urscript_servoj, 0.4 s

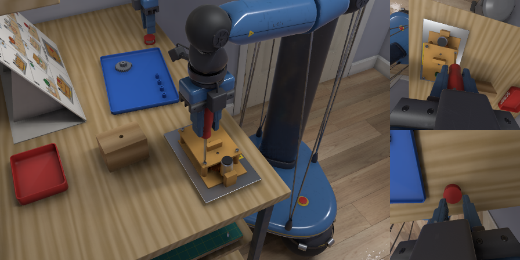R joints 101 -8 102 0 -94 -57, 20 -517 55, 0 0 -100, -69 -72 0, 30. L joints -39 39 60 0 -98 88, 528 -146 182, 0 0 -100, 76 -65 0, 27. Torso joints 841. Base. Camera 1045 14 723, -66 -23 -72, -34 94 0
servoj([1.7677, -0.1379, 1.7854, -0.0002, -1.6453, -1.0025]) # right
rq_move(174) # right
servoj([-0.6796, 0.6775, 1.0393, -0.0013, -1.7187, 1.5395]) # left
rq_move(183) # left
set_torso([0.841])
set_base([0.000, 0.000, 0.0000])

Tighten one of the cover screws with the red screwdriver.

servoj([1.7665, -0.1374, 1.7846, -0.0006, -1.6451, -1.0014]) # right
servoj([-0.6796, 0.6778, 1.0196, -0.0019, -1.6995, 1.8309]) # left
rq_move(254) # left
set_base([0.000, 0.000, -0.0001])
